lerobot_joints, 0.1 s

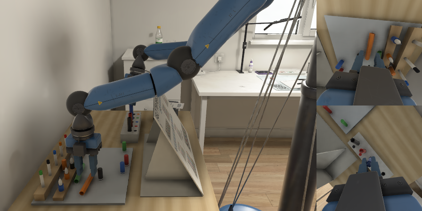R joints -25 38 47 21 -74 -65, 601 112 938, 3 40 -92, 100 -7 0, 14. L joints 35 34 43 0 -77 75, 519 521 856, 0 0 -100, 94 34 0, 34. Torso joints 804. Base. Camera 11 1069 1345, 40 -84 -35, -90 -43 1
{"right_j1.pos": -24.9, "right_j2.pos": 38.5, "right_j3.pos": 46.5, "right_j4.pos": 21.4, "right_j5.pos": -74.2, "right_j6.pos": -64.9, "right_grip.pos": 15, "left_j1.pos": 34.9, "left_j2.pos": 34.1, "left_j3.pos": 42.6, "left_j4.pos": 0.1, "left_j5.pos": -76.7, "left_j6.pos": 75.3, "left_grip.pos": 37, "t1.pos": 803.9, "forward.pos": 0.0, "left.pos": 0.0, "turn_left.pos": 0.0}

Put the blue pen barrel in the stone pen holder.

{"right_j1.pos": -24.9, "right_j2.pos": 38.9, "right_j3.pos": 44.8, "right_j4.pos": 21.6, "right_j5.pos": -73.1, "right_j6.pos": -65.4, "right_grip.pos": 0, "left_j1.pos": 34.9, "left_j2.pos": 34.8, "left_j3.pos": 40.8, "left_j4.pos": 0.1, "left_j5.pos": -75.6, "left_j6.pos": 75.3, "left_grip.pos": 37, "t1.pos": 803.9, "forward.pos": -0.1, "left.pos": 0.0, "turn_left.pos": 0.0}
